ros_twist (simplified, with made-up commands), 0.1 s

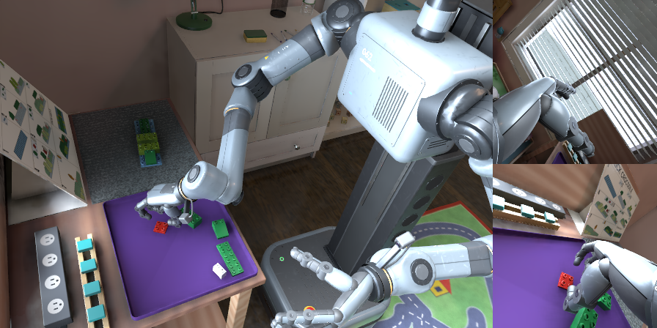R 628 -69 33, 5 -3 -100, 74 -68 5, 26, tips 17 17 108, 27 75 109, 6 44 75, -13 40 67. L 498 320 296, 78 -62 2, -62 -78 8, 96, tips 17 13 122, 29 -106 123, 6 -107 125, -18 -107 121. Base. Camera 731 543 849, -34 -63 -70, -92 38 10

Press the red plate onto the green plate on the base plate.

right_twist: {linear: {x: 0.000, y: 0.000, z: 0.000}, angular: {x: 0.00, y: 0.00, z: 0.00}}
right_gripper: {position: 0.026}
right_thumb: {thumb_x: 0.000, thumb_y: 0.000, thumb_z: 0.000}
right_index: {index_x: 0.000, index_y: 0.000, index_z: 0.000}
right_middle: {middle_x: 0.000, middle_y: 0.000, middle_z: 0.000}
right_ring: {ring_x: 0.000, ring_y: 0.000, ring_z: 0.000}
left_twist: {linear: {x: 0.000, y: 0.000, z: 0.000}, angular: {x: 0.00, y: 0.00, z: 0.00}}
left_gripper: {position: 0.096}
left_thumb: {thumb_x: 0.000, thumb_y: 0.000, thumb_z: 0.000}
left_index: {index_x: 0.000, index_y: 0.000, index_z: 0.000}
left_middle: {middle_x: 0.000, middle_y: 0.000, middle_z: 0.000}
left_ring: {ring_x: 0.000, ring_y: 0.000, ring_z: 0.000}
cmd_vel: {linear: {x: 0.000, y: 0.000}, angular: {z: 0.00}}
